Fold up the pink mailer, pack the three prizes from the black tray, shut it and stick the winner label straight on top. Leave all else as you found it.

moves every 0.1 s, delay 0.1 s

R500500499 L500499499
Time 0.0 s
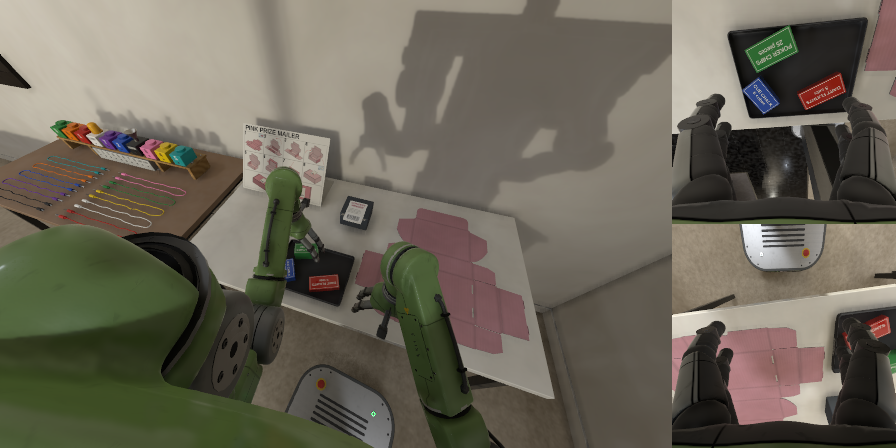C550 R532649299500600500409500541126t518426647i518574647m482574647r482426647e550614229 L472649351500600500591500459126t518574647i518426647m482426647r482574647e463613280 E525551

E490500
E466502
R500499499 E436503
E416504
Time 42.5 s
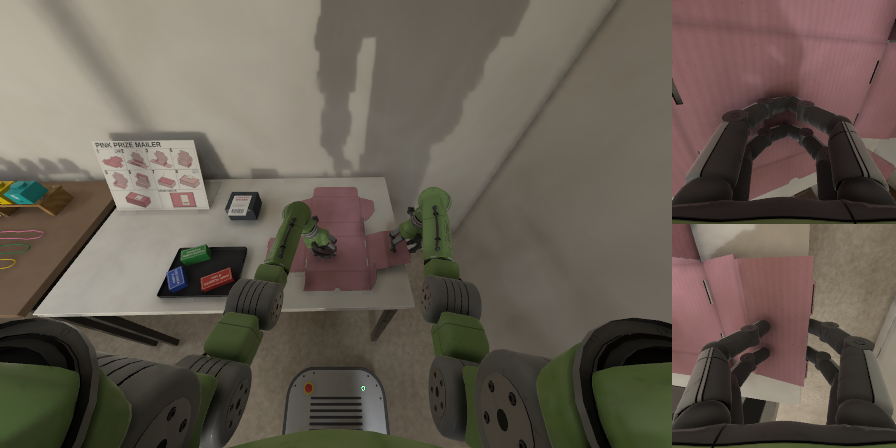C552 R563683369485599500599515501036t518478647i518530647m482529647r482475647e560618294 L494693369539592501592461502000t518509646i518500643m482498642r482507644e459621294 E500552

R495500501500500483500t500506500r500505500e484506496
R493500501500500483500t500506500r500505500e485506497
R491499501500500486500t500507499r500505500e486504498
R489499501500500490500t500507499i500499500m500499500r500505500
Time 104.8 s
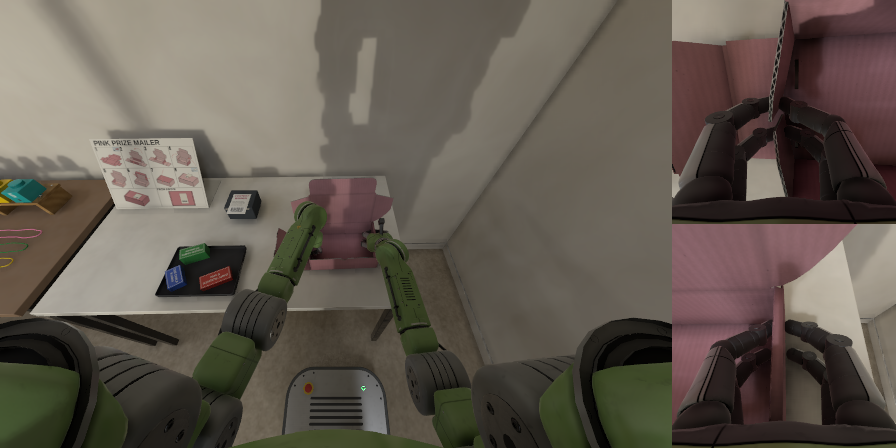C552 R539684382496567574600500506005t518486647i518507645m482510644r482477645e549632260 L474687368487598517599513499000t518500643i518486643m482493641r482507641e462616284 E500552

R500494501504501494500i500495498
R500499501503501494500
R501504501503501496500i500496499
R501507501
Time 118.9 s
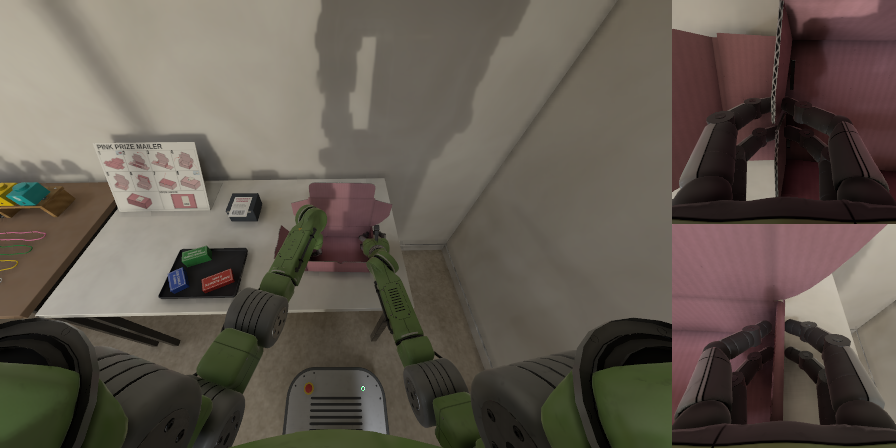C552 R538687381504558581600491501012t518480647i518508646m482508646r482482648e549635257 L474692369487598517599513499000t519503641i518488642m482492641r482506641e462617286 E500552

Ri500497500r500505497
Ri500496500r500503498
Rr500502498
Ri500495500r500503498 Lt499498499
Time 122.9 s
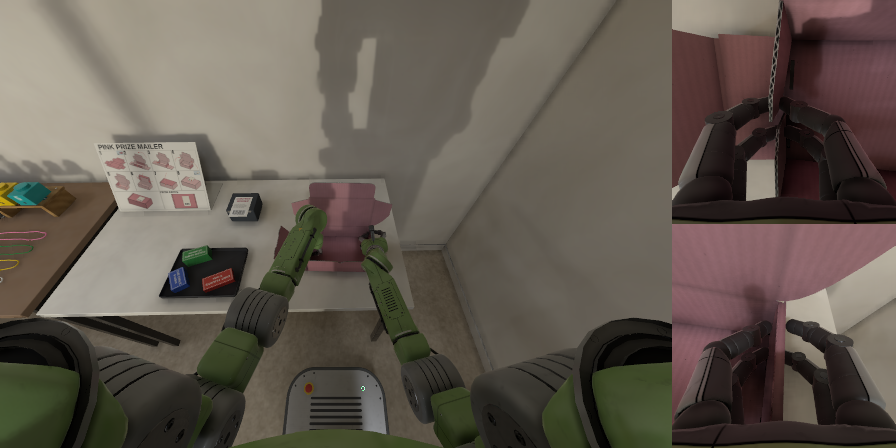C551 R539687383512556582597475502014t518480647i518510646m482497641r482474647e548635259 L475691371487598518599513499000t518500644i518486643m482492641r482506641e463617287 E500552

hold
R499526498
R499528498
R498530497
R498532497
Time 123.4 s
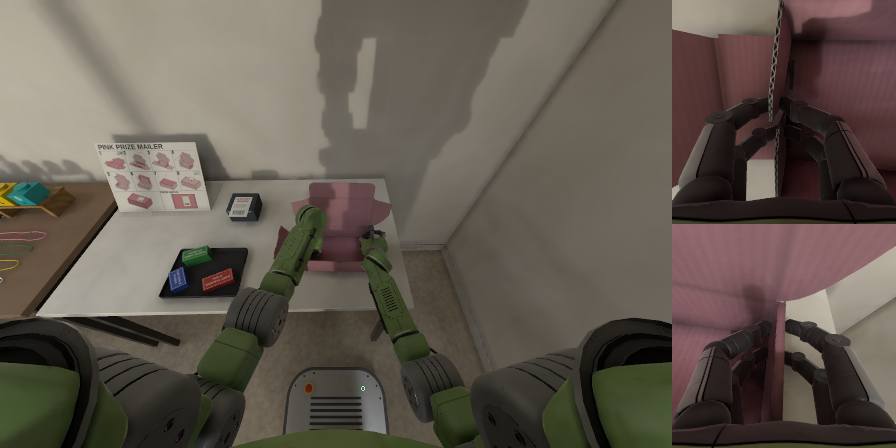C551 R539687383513556582597475502012t518480647i518508646m482496640r482474647e548635260 L475691371487598518599513499000t518500644i518486643m482492641r482506641e463617288 E500552

R498533497
R497534497
R497535497503502502500
hold
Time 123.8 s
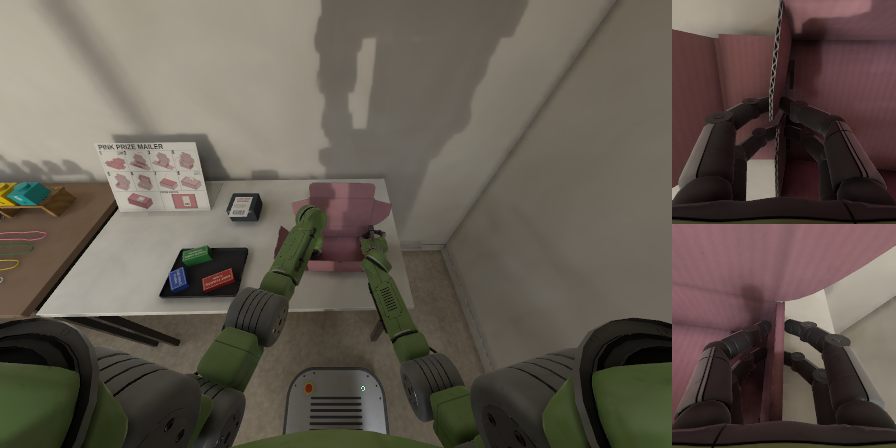C551 R540687384514556582596474502012t518479647i518508646m482495640r482473647e548635260 L475691371487598518599513499000t518500644i518486643m482492641r482506641e463617288 E500552

Rt500501499i500499500m500495497
Rt501502499m500494496r500512498
Rt501503499m500493495
Rt501505499m500493495
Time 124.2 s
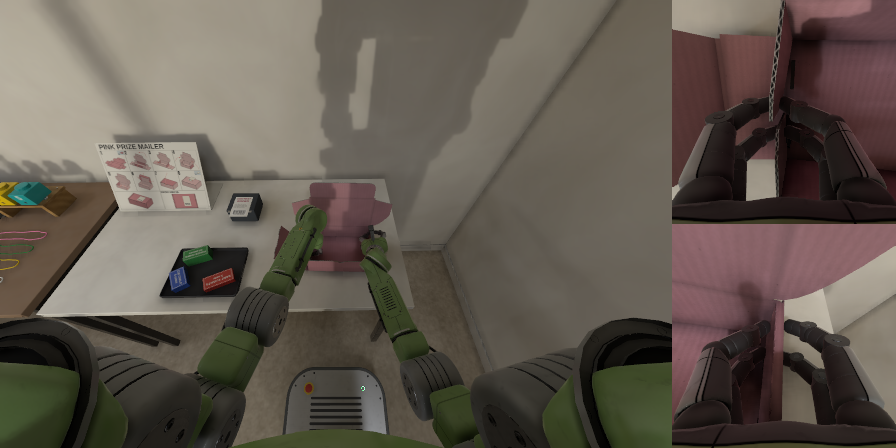C551 R541687384515557581596472501012t518479647i518507646m482494639r482471648e548635261 L475691371487598518599513499000t518500644i518486643m482492641r482506641e463617288 E500552

R501503504500500500500t500506499 L501503503499500500500
R501503504500500501500t498507498e500501499
Re500504497 L501503502
Rt499497501m500490494r500508498
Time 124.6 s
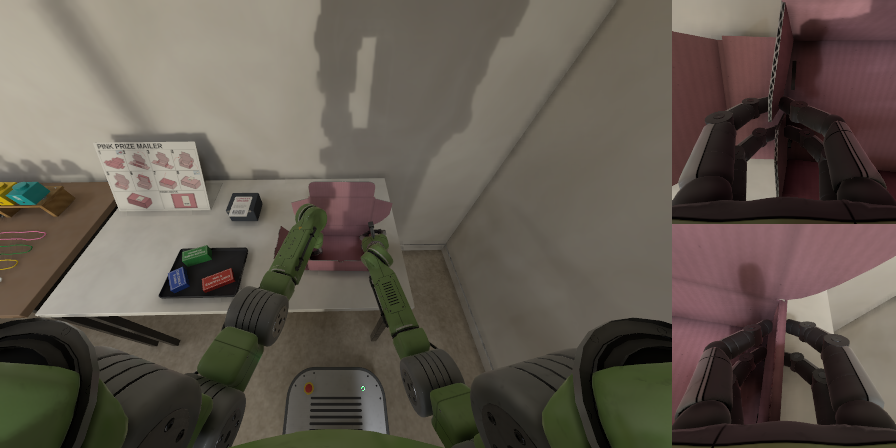C552 R540688382513562577596474505009t519482646i518507646m482495639r482473648e548634260 L475691370487598517599513499000t518500644i518486643m482492641r482506641e463617286 E500552

Rt499496501r500509498
Rt500496501 L499503497
Rt501498500r500511498
Rt500485500i500499499m500507505r500487501
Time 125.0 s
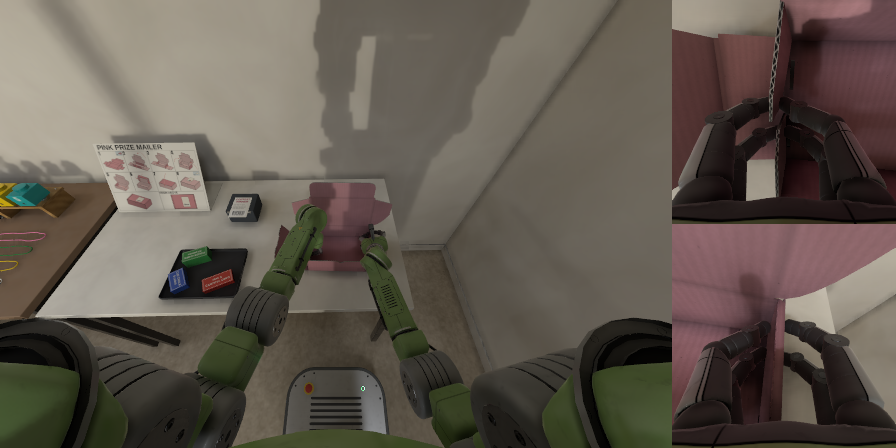C552 R540688383514559579596473503013t517478647i518507646m482494639r482471648e548635259 L475692370488598518599513499000t518500644i518486643m482492641r482507641e463617286 E500552

Rt500484500m500510506r500486501
Rt499484499m500512506r500486501
Rt500491499m500507504r500486500
Rm500500501r500487499
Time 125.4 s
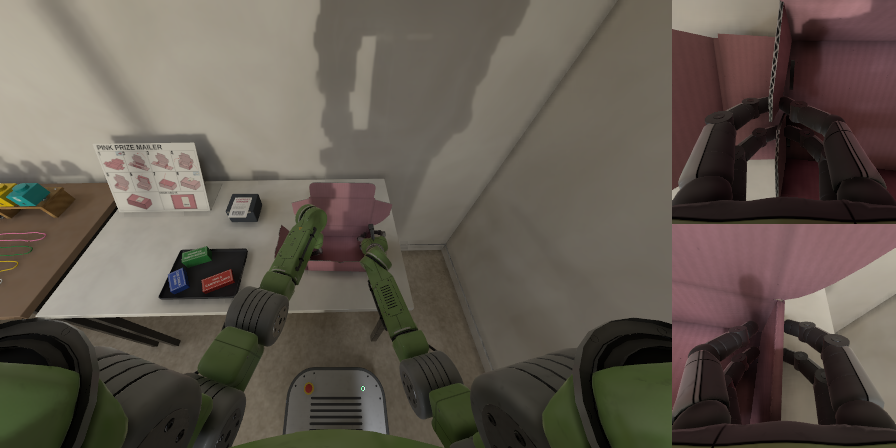C552 R540688383515559580596473502027t517462647i518506645m482502644r482459649e548635259 L475692370487598517599513499000t518500644i518486643m482492641r482507641e463617286 E500552

Rr500490498
Rm500496499r500495498
Rr500499498
Rr500504499
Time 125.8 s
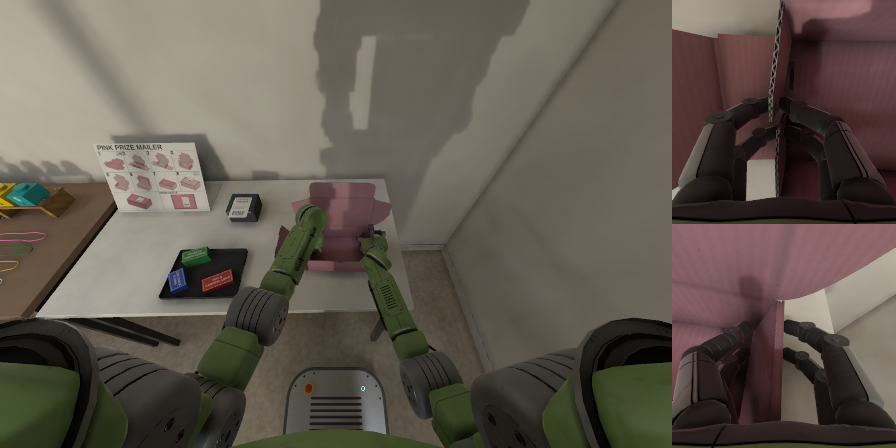C552 R540688383515559580596473502032t518457646i518506645m482502645r482447648e548635259 L475692370487598518599513499000t518500644i518486643m482492641r482507641e463617286 E500552

Rr500508500
Rr500512501
hold
Rr500508502
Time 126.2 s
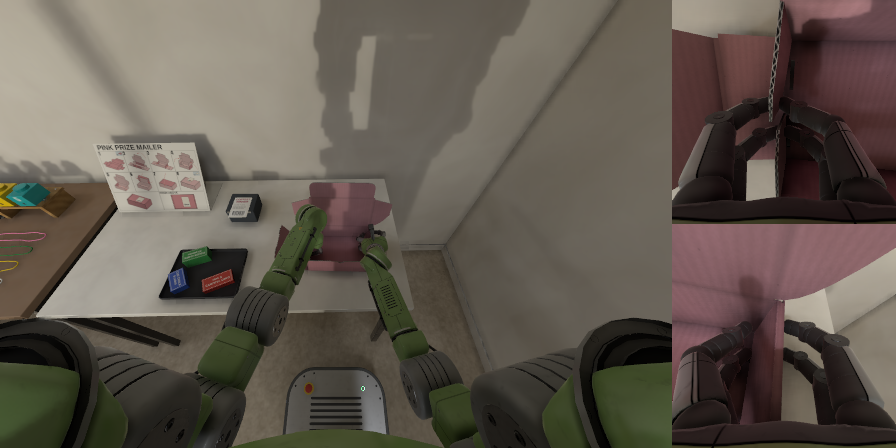C552 R540688383515559580596473502032t518457646i518506645m482501645r482452647e548635259 L475692370487598518599513499000t518500644i518486643m482492641r482507641e463617286 E500552

Rr500505502
Rr500501502
Rr500496501
Rr500492499 L499503498500500500500
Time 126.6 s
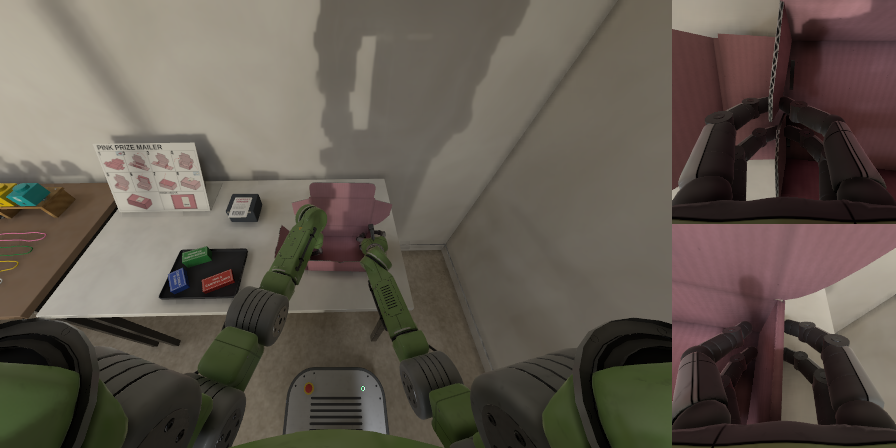C552 R540688383514559580596473502032t518457646i518506645m482501645r482458649e548635259 L475692370487598518599513499000t518500644i518486643m482492641r482507641e463617286 E500552

R501505498r500492498
R501507498r500495497
R501510497r500495497
R501512497r500498498
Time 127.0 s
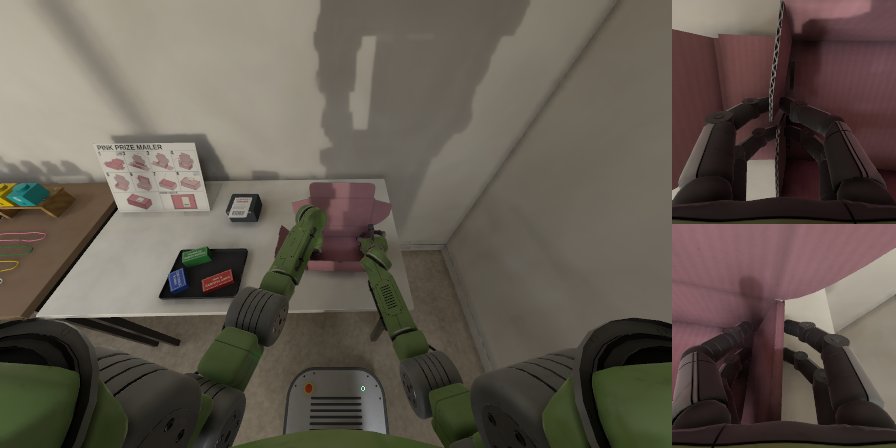C552 R540688383514559580596473502032t518457646i518506645m482501645r482450648e548635260 L475692370487598518599513499000t518500644i518486643m482492641r482507641e463617286 E500552

R501514497r500502499
R502515497r500505501
R502515497r500505503
R503515497r500505503
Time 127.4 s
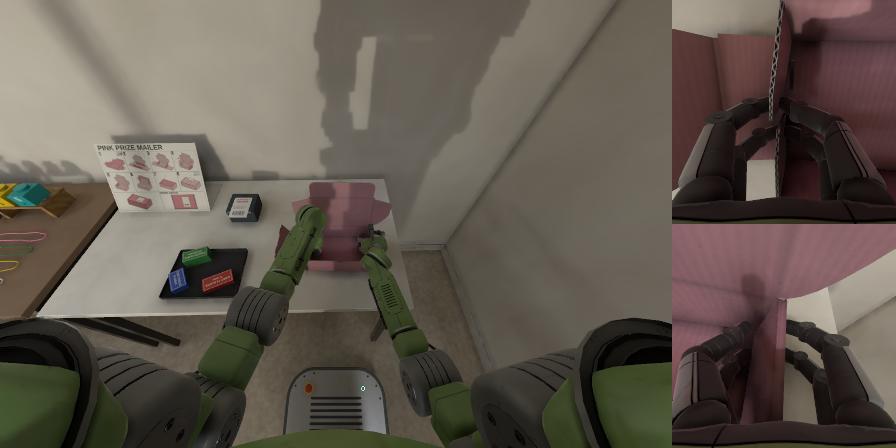C552 R539689383513560579597474504032t518457646i518506645m482501645r482451646e547635261 L475692371487598518599513499000t518500644i518486643m482492641r482507641e463617287 E500552

Rr500505502
Rr500503501
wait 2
Ri500498500r500505501
hold
Rr500504501
Ri500497499
hold
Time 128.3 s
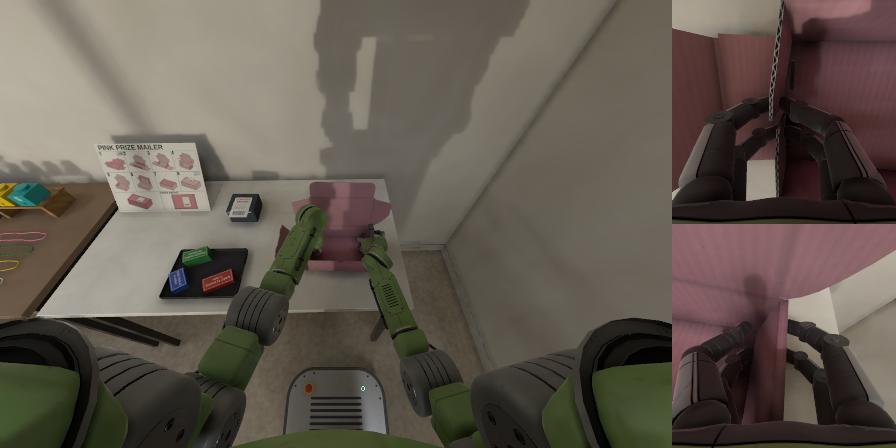C552 R539689384512560579597475504032t518457646i518506646m482501645r482453648e548635261 L475692371488598518599513499000t518500644i518486643m482492641r482507641e463617287 E500552

Ri500497498
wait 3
R503515497503503499500 L500505498
R503514497504503501500 L500506498
R502513497504503502500 L500508498
R502513498505502503500i500500501 L499509498
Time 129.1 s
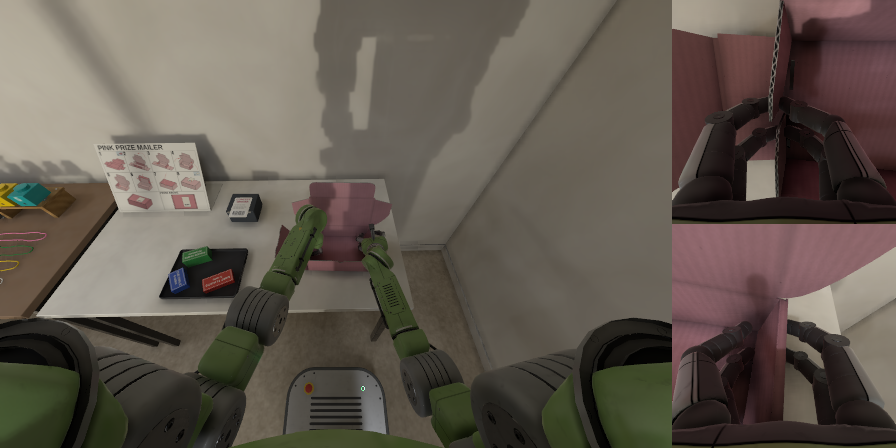C552 R539689383510560579597478504032t518457646i518506645m482501645r482455648e548635261 L475692371487598518599513499000t518500644i518485643m482492641r482506641e463617287 E500552

R502512498505502503500 L499509498
R502512498505502502500 L499510498
R502512498i500498499m500499499r500502500
R502512498505502499500i500497497m500498498 L499510498
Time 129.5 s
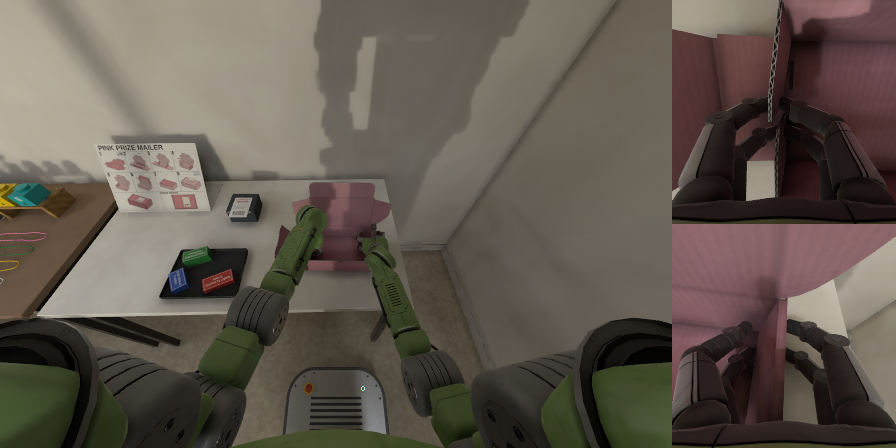C551 R538689384506561579599485504034t518457646i518507647m482502645r482456649e548635261 L475692371487597519599513499000t518500644i518485643m482492641r482506641e462617287 E500552

Ri500496497m500497497
Ri500495497m500495497
Ri500494497m500494497r500507499
Ri500493497m500493497r500513499
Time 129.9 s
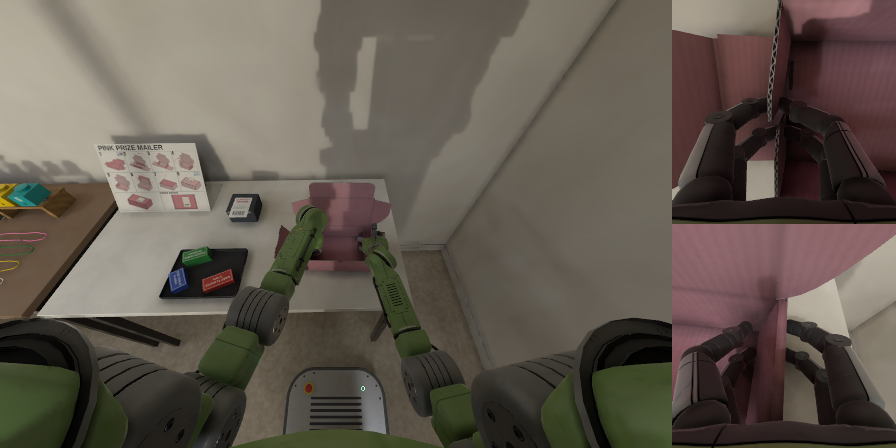C551 R538689384506561579599486504034t518457646i518507645m482502644r482457649e548635261 L475692371487597519599513499000t518499643i518485643m482492641r482506641e462617287 E500552

Ri500492497m500492497r500514499
Ri500491497r500514498
Ri500491497r500513497
R502511498m500492498r500512498
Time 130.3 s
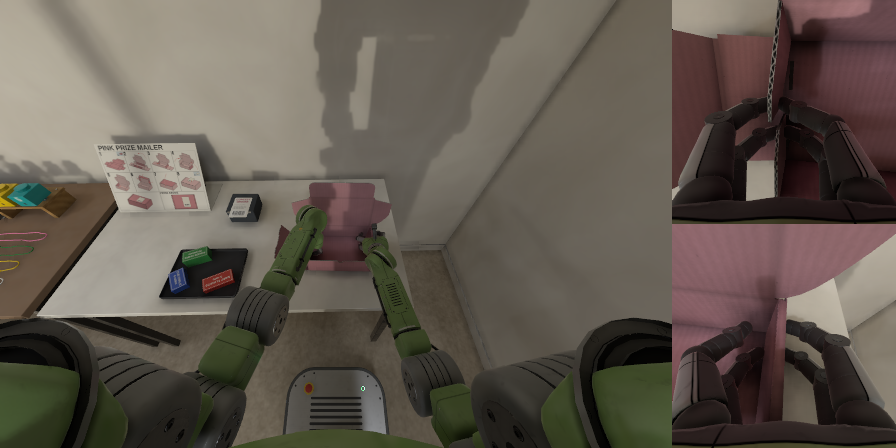C551 R538689384506561579599486504033t518457646i518506645m482501644r482469648e548635261 L475692371487597518599513499000t518499643i518485643m482492641r482506641e462617287 E500552

Ri500492497r500510499
Rm500493497
hold
hold
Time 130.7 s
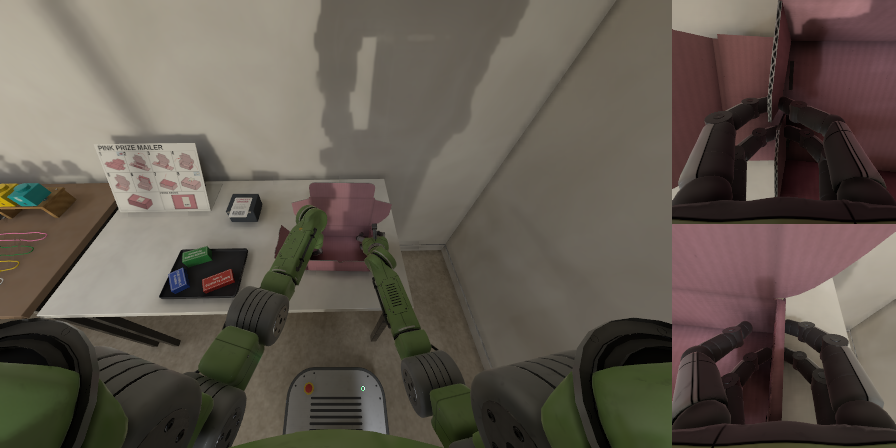C551 R539689384507561579599485503032t518457646i518505646m482500645r482478647e548635261 L475692371487597518599513499000t518499643i518485643m482492641r482506641e462617287 E500552

R502513498505501497500
R502514498505501495500
R502515498505501495500i500501499m500502499
R503516498505501495500i500502499m500503499
R503516498505502495500i500502499m500504499
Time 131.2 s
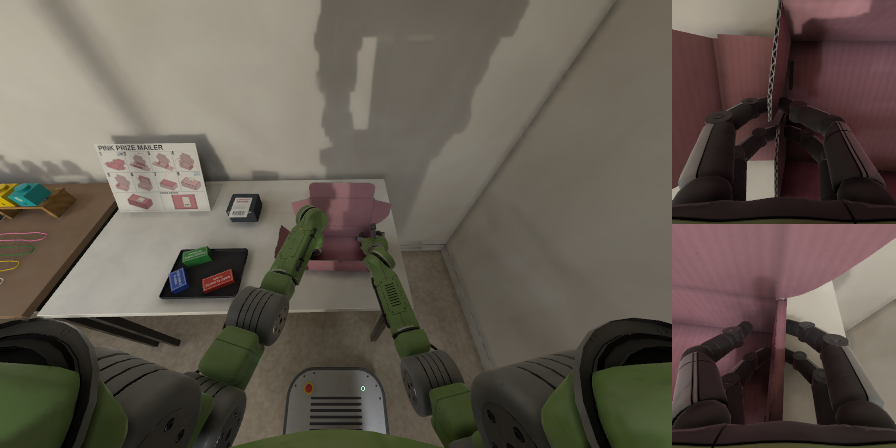C551 R539689384508561579598482504032t518457646i518506646m482500644r482477647e548635261 L475692372487597519599513499000t518499643i518485643m482492641r482506641e462617288 E500552

R503517498505502496500m500502500
R503517498505503497500i500499499m500500501
R504517498505504498500i500497500m500498501
R504518498506503498500i500498500
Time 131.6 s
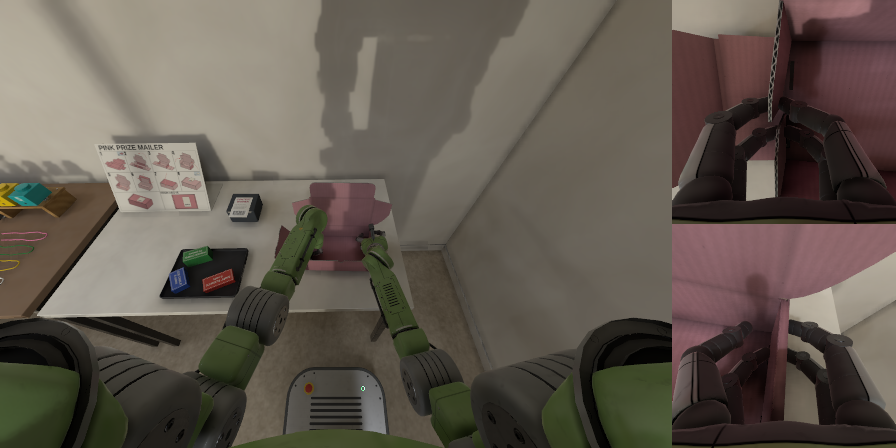C551 R539689384511560579597475505034t518457646i518508645m482503644r482475647e548635262 L475692372488597519599513499000t518500644i518485643m482492641r482506641e463617288 E500552

R503518498506503498500
R503519497505504498500i500498500
R504519498505504498500
Ri500497500
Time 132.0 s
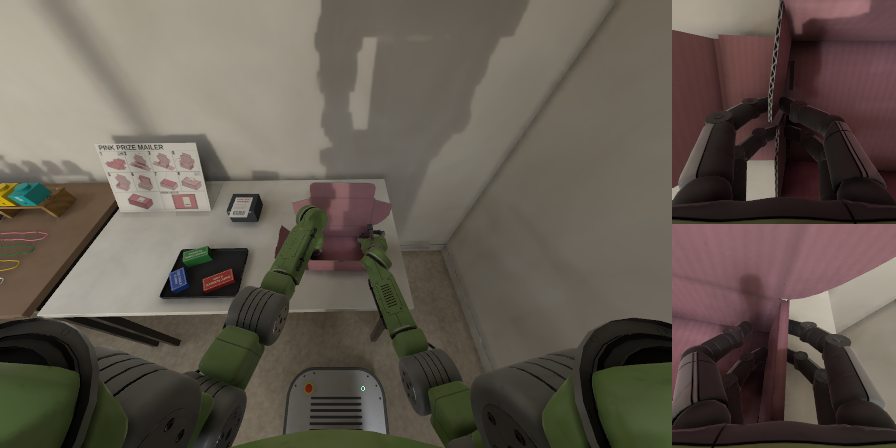C551 R540689384514559580595471505033t518457646i518507645m482501645r482473647e548635262 L475692372488597519599513499000t518500644i518485643m482492641r482506641e463617288 E500552

hold
hold
R503521497
R503522497i500499499
R503523497
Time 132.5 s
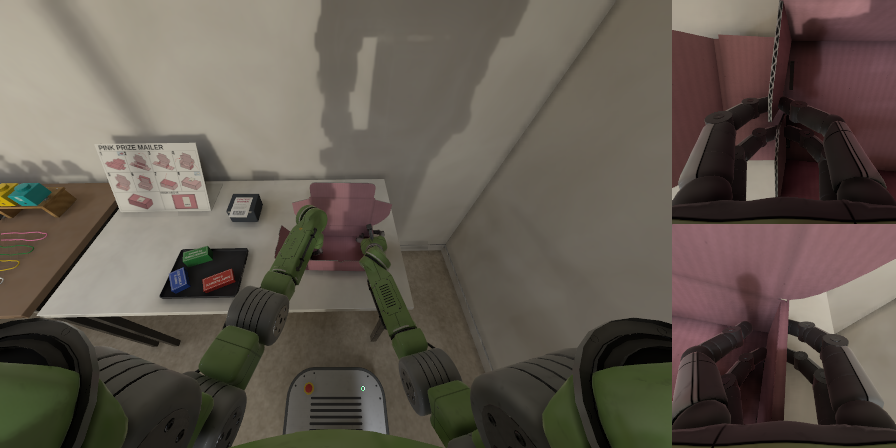C551 R540689384515558580595469505032t518457646i518506646m482501645r482472647e548635262 L475692372488597519599513499000t518500644i518485643m482492641r482506641e463617288 E500552

R503524497i500500498
R503525497
R503526497
Ri500501502
Ri500500502
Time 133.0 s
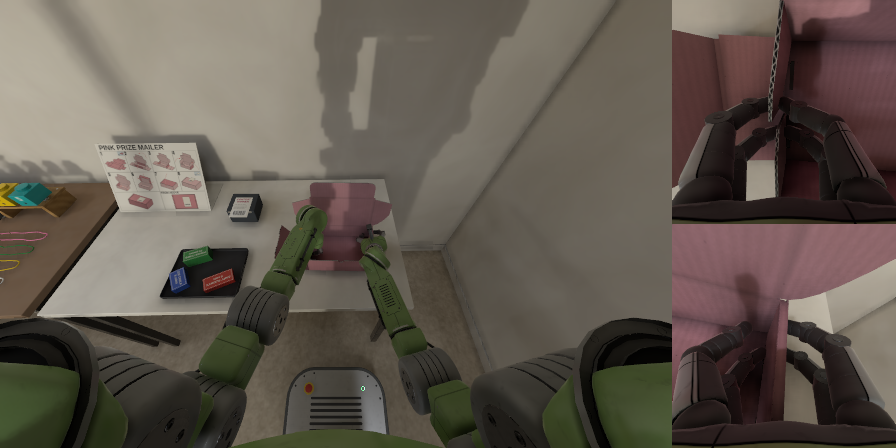C551 R540689385516558580595468505032t518457646i518506644m482501645r482471647e548635263 L475692372488597519599513499000t518500644i518485643m482492641r482506641e463617288 E500552

Ri500500501r500510499
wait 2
R502528497
R502529497
R502531497
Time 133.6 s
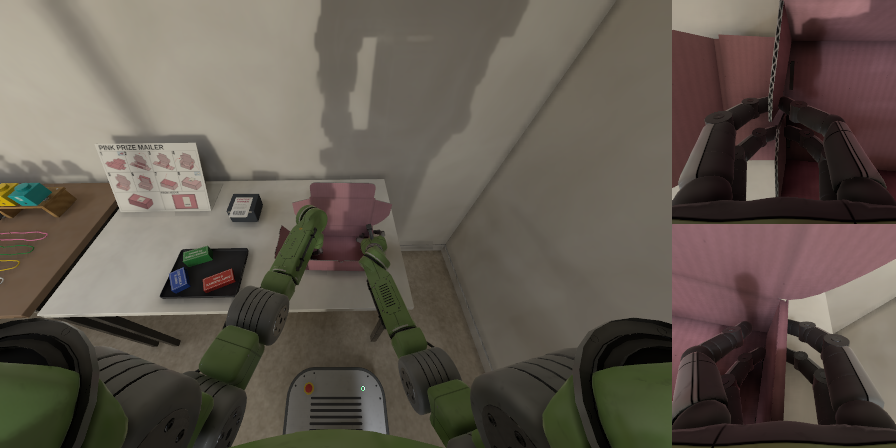C551 R540689385516558580595468504032t518457646i518506646m482501645r482470648e548635263 L475692372488597519599513499000t518500644i518485643m482492641r482506641e463617288 E500552

R502532497
hold
hold
R502533496r500510499
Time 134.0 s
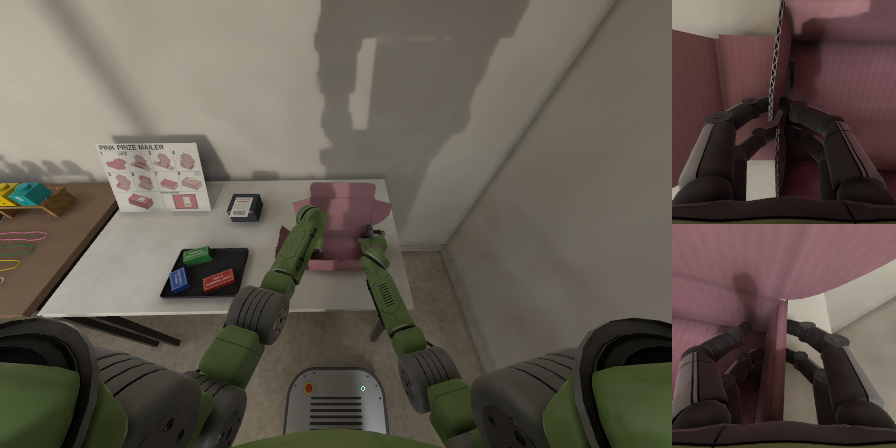C551 R541689385517558580594467504032t518457646i518506646m482501645r482469648e548635263 L476692372488597519599513499000t518500644i518485643m482492641r482506641e463617289 E500552

R502534495
R502535494
R501536494
R501537494
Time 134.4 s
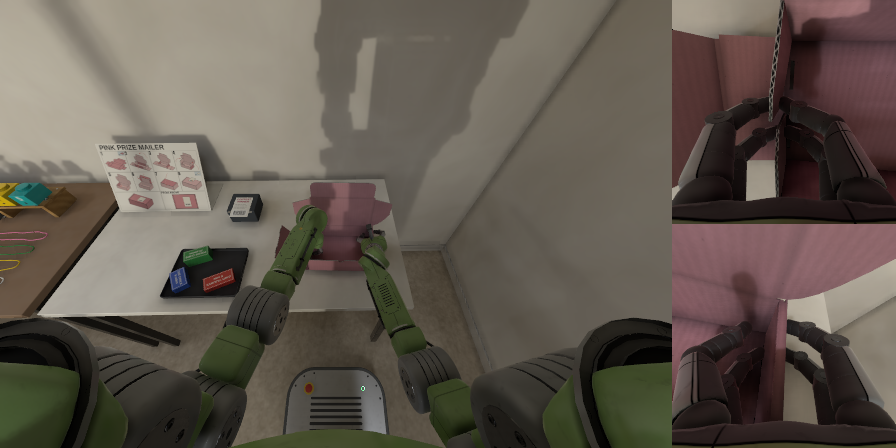C551 R541689385517558580594467504032t518457646i518506646m482501645r482469648e548635263 L476692372488597519599513499000t518500644i518485643m482492641r482506641e464617289 E500552

R501537493
hold
Rr500510499
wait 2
R501529494
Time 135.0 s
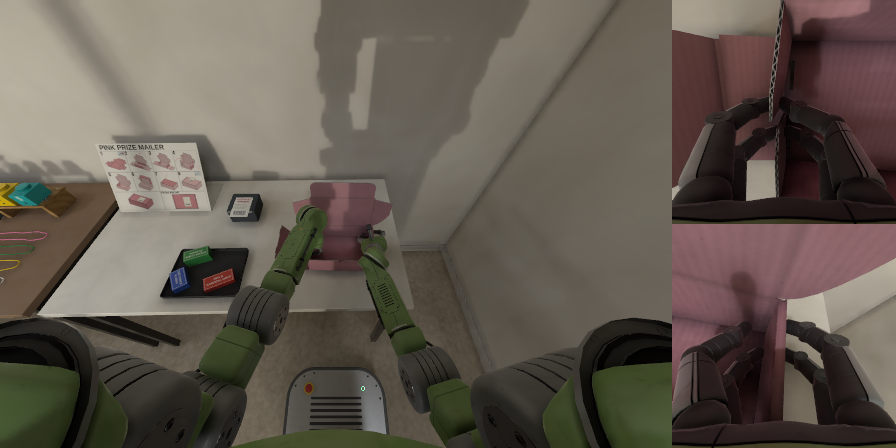C551 R541689385518558580594466503032t518457646i518506646m482501645r482468648e548635263 L476692372488597519599513499000t518500644i518485643m482492641r482506641e464617289 E500552

R500520495
R501510496
R502502497506502505500
R503500498
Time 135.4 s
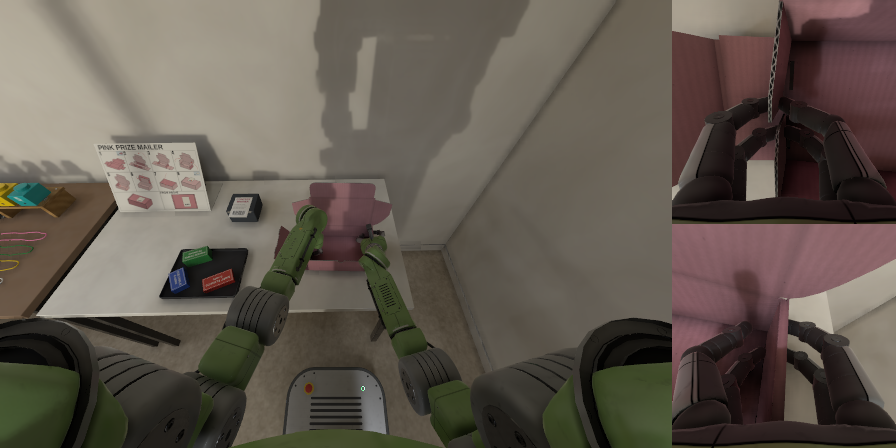C552 R540689383515560579595470504032t518457646i518506646m482501645r482471648e547635261 L475692371487597518599513499000t518500643i518485643m482492641r482506641e463617287 E500552

Rr500507499
hold
hold
Rt501515500i500517501m500517502r500500498
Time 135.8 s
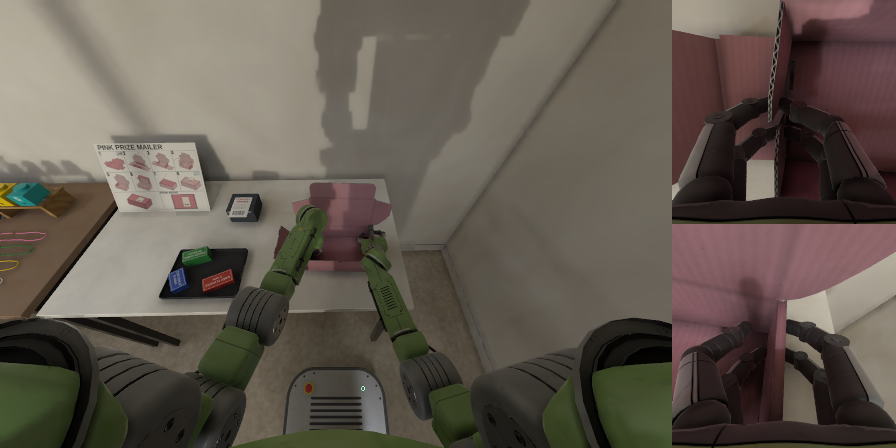C552 R540688383515558580596472503033t518457646i518506646m482501645r482472648e548636259 L475692371487598518599513499000t518500643i518485643m482492641r482506641e463617287 E500552

R502503499i500522501m500527502r500501498
R502502499502501500500r500501498
R500499498501502508500i500510500
R498492496499503516500t500501500r500503499
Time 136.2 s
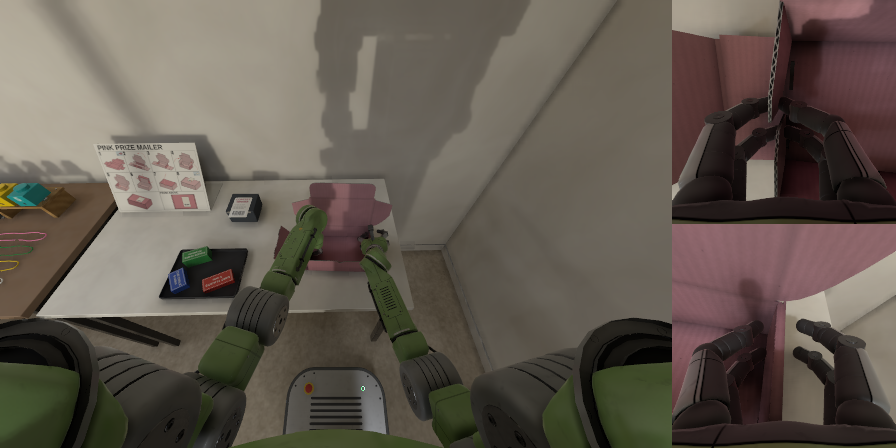C552 R540688383515557581596473502037t518471646i518524647m482522647r482470647e548636259 L475692371487598518599513499000t518500643i518485643m482492641r482506641e463617287 E500552

R496476493497503518500
R494462491495502515500r500501500
R490457489493501508500r500500501
R484459490490500502500
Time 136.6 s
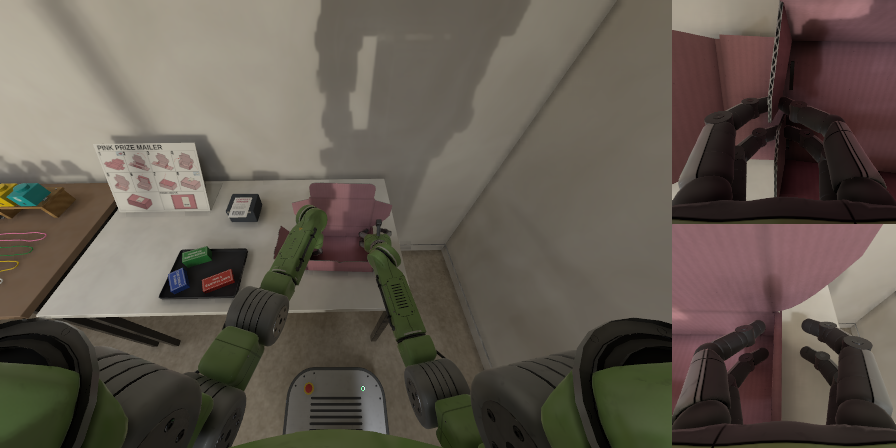C552 R538679380504564577600496498039t518472646i518528647m482528647r482473646e549633256 L475692371487598518599513499000t518499643i518485643m482492641r482506641e462617287 E500552

R470474495487500500500
R458492500485500500500
R458510504485500500500
R466524506486500500500
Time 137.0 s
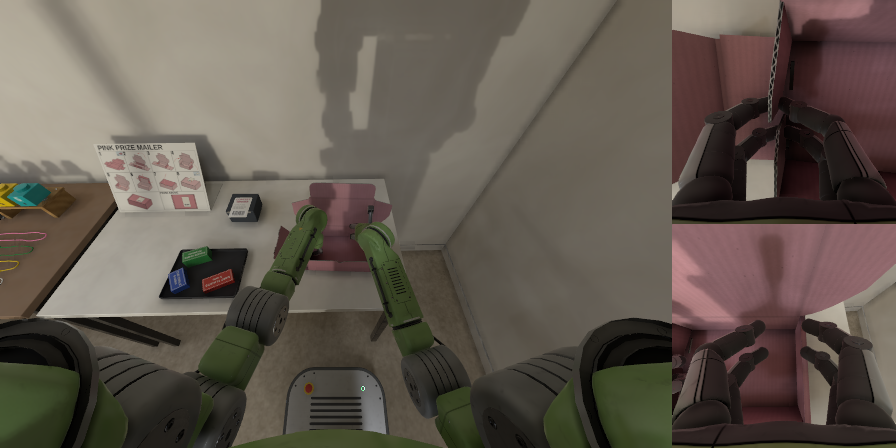C552 R526668377503576565600498498039t518472646i518528647m482528647r482472647e546627263 L475692371487597518599513499000t518500643i518485643m482492641r482506641e463617287 E500552

R481535506490500500500
R494541505494500501500
R500537503496500501500
R501528502497500500500
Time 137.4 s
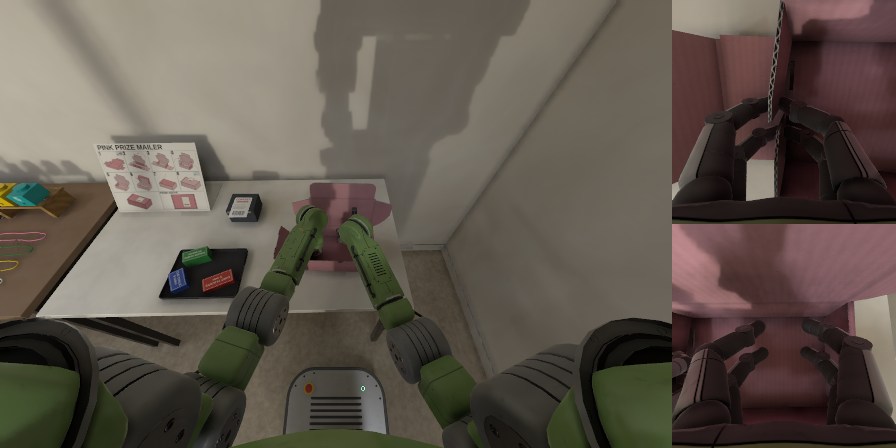C552 R517682379503585552600498498039t518472646i518528647m482528647r482472647e541625274 L475692371487598518599513499000t518500643i518485643m482492641r482506641e463617286 E500552

R501523502
R500521501
R500520500
R501523499r500498501
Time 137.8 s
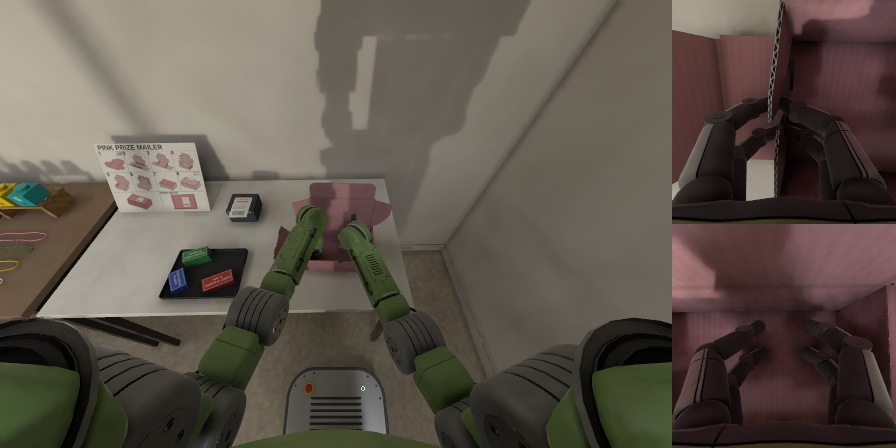C552 R517692380503586550600498498039t518472646i518528647m482528647r482474646e540627277 L475692371487598518599513499000t518500643i518485643m482492641r482506641e463617287 E500552

R502524498
R503523498r500496503
Rm500498502r500495503
Rr500494504
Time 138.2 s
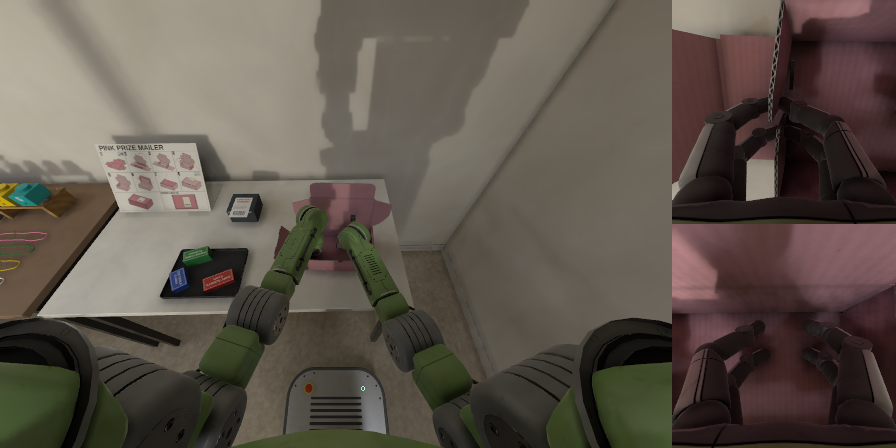C551 R517693382503586551600498498039t518472646i518528647m482530645r482475644e540627279 L475693372488597519599513499000t518500644i518485643m482492641r482506641e463617289 E500552

Rm500497503 Lt500499498i500508497m500508496r500494498
R503522498r500493505 L499507497499500500500t500500499i500503499m500503499r500498499
R503521498r500492505 L499504497500500500500t500501500i500499500m500499500r500501500
R503521498 L499501498i500498500r500501500
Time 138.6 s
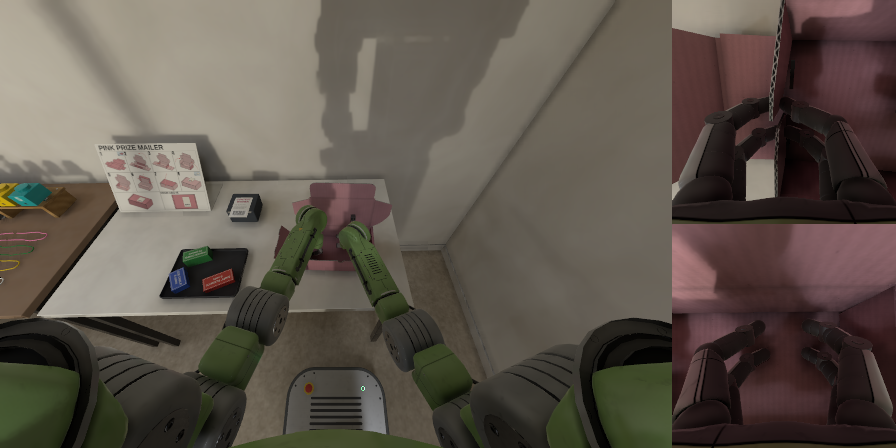C551 R517693381503586550600498498039t518472646i518528647m482529646r482475645e540627279 L475692371488597519599513499000t518501643i518485643m482491641r482507641e463617288 E500552

Rm500497502r500491504 L500497499t500501500i500498500m500499500r500501500
Rr500490504 Lt500502500i500498500m500498500r500502500
L500496501t500508501i500494501m500493501r500507501
Rr500489505 L499479499497500497500t500520502i500486502m500484503r500516503
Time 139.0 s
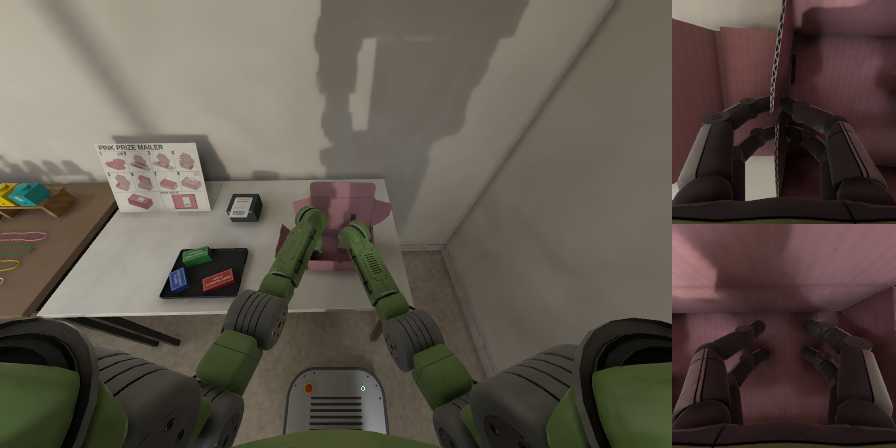C551 R517693381503586550600498498039t518472646i518528647m482528646r482474645e540627279 L475691370488597519599513499005t518503644i518482643m482489641r482509641e462618286 E500552

L498460496493500493500t500524502i500480502m500478504r500522504
Rm500498502r500489505 L497451495491500492500t500523502i500479502m500477504r500523504
Rr500488504 L495451495491500492500t500514501i500487501m500485502r500515502
Rr500487504 L489455499492500493500i500495501m500494501r500507501
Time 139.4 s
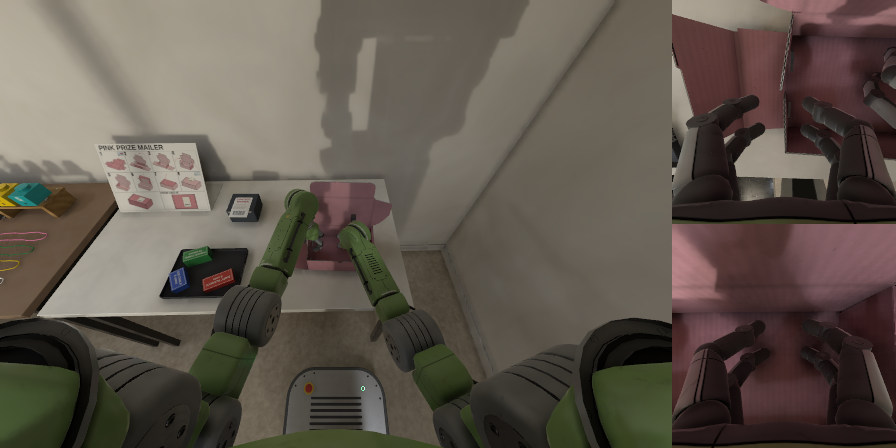C551 R517692381502586550600498498039t518472646i518528647m482528647r482475646e540627279 L474674367497599511600503498052t518530647i518462646m482466646r482532646e460611286 E500552

L481462502492500494500t500503500i500501500m500500501r500501500
Rr500486504 L463478504493501494500i500503500m500502500
Rr500486504 L445494505495501494500i500504500e477496508
Rr500486504e500504499 L437505505497500493500i500504500e473504507
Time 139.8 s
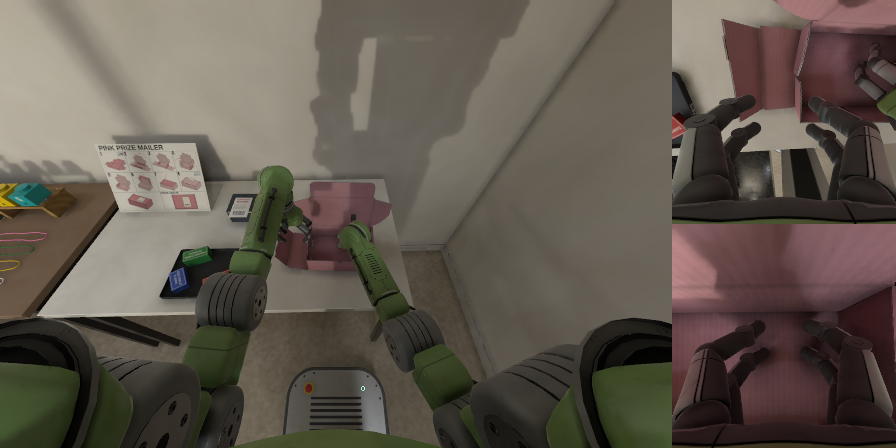C551 R517692381502586550600499498039t518472646i518528647m482527647r482474646e540627279 L462660367507600502600493497058t518535647i518461646m482464647r482536646e455602290 E500552

Rm500499501r500485504 L438511505499500491500i500504500
L444521505500500491500
Rr500484504 L451534504499500492500
L467545503499500493500
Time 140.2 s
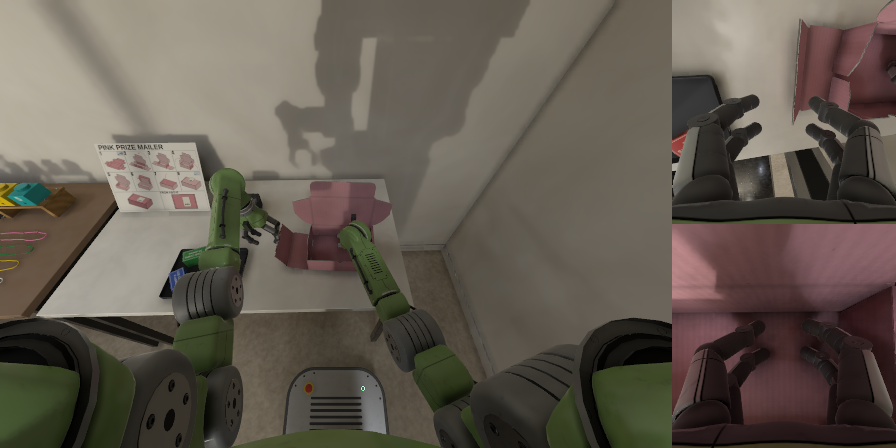C551 R517692381502586550600498498039t518472646i518528647m482528647r482474646e540626279 L437666367520598500598480497054t518535647i518465646m482465646r482536646e443604293 E500552

Rr500483504 L485551503500500494500
L502551503500500496500
Rr500482504 L515544502500499498500
Rr500481504 L523531502501499500500
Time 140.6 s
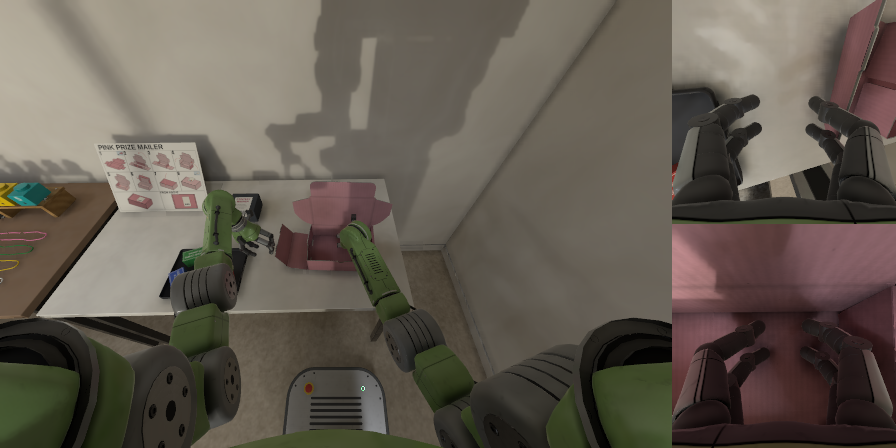C551 R517692381502586550600498498039t518472646i518528647m482528647r482474646e541626279 L432686367529596499596471498054t518535647i518465646m482465646r482536646e437610297 E500552

L526519502501500502500
Rm500499500r500480504 L523509502500500499500
L518503502500500494500
R502522498500500499500r500480504 L513498502500500488500e495502502
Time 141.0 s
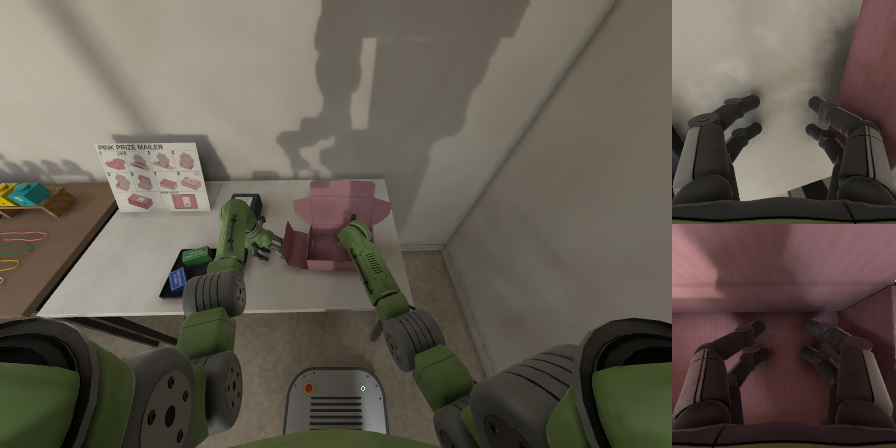C551 R517692381502586550600499498039t518472646i518528647m482528647r482474646e540626279 L442693367530595500595470498054t518535647i518465646m482465646r482536646e440614296 E500552

Rm500500501r500479504e500507497 L511495502499500482500e489503505
Re500504499 L511491502499500480500r500500501e488503506
Rr500478504e499502500 L513488502499500481500e490502505
Re499502500 L516486501499500483500e494502503
